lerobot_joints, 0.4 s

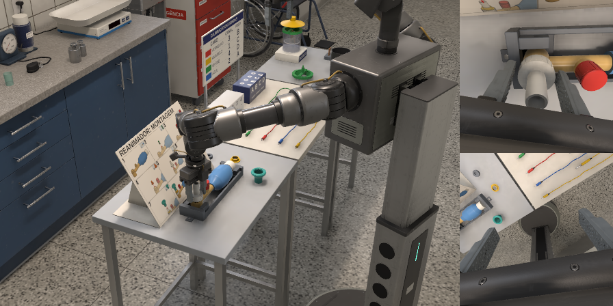R joints 136 -10 -143 50 -84 72 131, 587 -103 530, 0 0 -100, 0 -100 0, 110. L joints 77 65 -100 101 -69 -10 130, 432 471 75, 0 0 -100, 9 -100 0, 56. Torso joints 866. Camera -876 1585 1265, 61 -60 -51, -70 -72 0
{"right_j1.pos": 136.3, "right_j2.pos": -10.4, "right_j3.pos": -142.6, "right_j4.pos": 50.5, "right_j5.pos": -84.3, "right_j6.pos": 71.5, "right_j7.pos": 130.6, "right_grip.pos": 100, "left_j1.pos": 77.4, "left_j2.pos": 65.2, "left_j3.pos": -100.4, "left_j4.pos": 101.4, "left_j5.pos": -69.5, "left_j6.pos": -9.6, "left_j7.pos": 129.9, "left_grip.pos": 50, "t1.pos": 866.2}

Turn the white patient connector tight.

{"right_j1.pos": 136.3, "right_j2.pos": -10.3, "right_j3.pos": -142.4, "right_j4.pos": 50.5, "right_j5.pos": -84.4, "right_j6.pos": 71.3, "right_j7.pos": 130.6, "right_grip.pos": 100, "left_j1.pos": 74.7, "left_j2.pos": 65.2, "left_j3.pos": -96.6, "left_j4.pos": 101.0, "left_j5.pos": -71.1, "left_j6.pos": -10.2, "left_j7.pos": 163.8, "left_grip.pos": 37, "t1.pos": 866.4}
